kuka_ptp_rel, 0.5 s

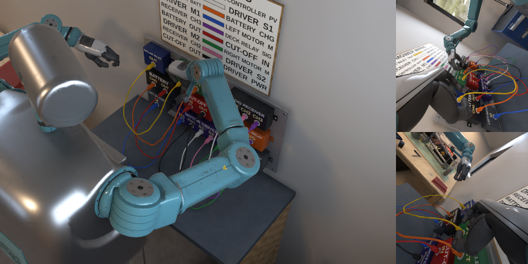R joints 70 14 -61 83 76 -58 -28, 519 67 305, 23 20 -95, 12 97 23, 11, tips 17 29 106, 18 66 108, 6 44 74. L joints 20 72 -15 108 119 -51 -69, 445 293 308, 39 -29 -87, -23 89 -40, 10, tips 18 -29 107, 18 -65 108, 6 -44 74. Torso joints 451. Base. Camera -295 -671 1308, 52 42 -74, 64 -77 0

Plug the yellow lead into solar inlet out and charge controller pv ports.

R: PTP_REL {A1 -10.02, A2 22.03, A3 10.77, A4 18.80, A5 10.10, A6 1.63, A7 -3.27}
R: GRIP(10.1)
L: PTP_REL {A1 -10.05, A2 8.77, A3 4.87, A4 2.69, A5 1.84, A6 6.28, A7 0.43}
L: GRIP(10.1)
